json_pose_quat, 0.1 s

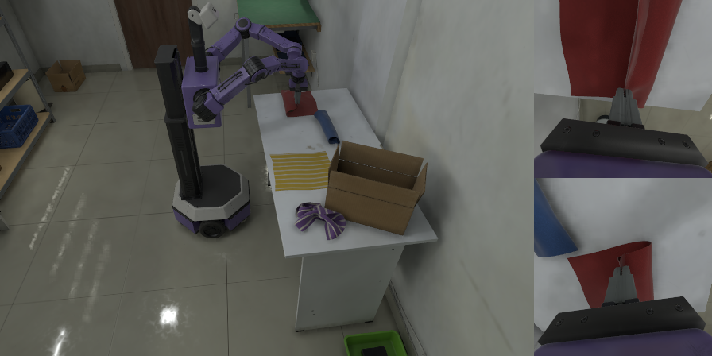R 550 22 82, 0 0 -100, -100 0 0, 2. L 551 206 80, 0 0 -100, -100 1 0, 2. Base. Camera 240 -1696 1102, 6 73 -68, 100 -9 -1
{"right": {"position": [0.550, 0.022, 0.082], "rotation": [0.001, 0.705, -0.709, 0.000], "gripper": 0.002}, "left": {"position": [0.551, 0.206, 0.080], "rotation": [0.002, 0.705, -0.710, -0.001], "gripper": 0.002}, "base": [0.000, 0.000, 0.000]}

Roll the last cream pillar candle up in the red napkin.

{"right": {"position": [0.568, 0.021, 0.063], "rotation": [-0.001, 0.705, -0.709, 0.001], "gripper": 0.001}, "left": {"position": [0.568, 0.206, 0.061], "rotation": [0.001, 0.705, -0.709, 0.000], "gripper": 0.004}}
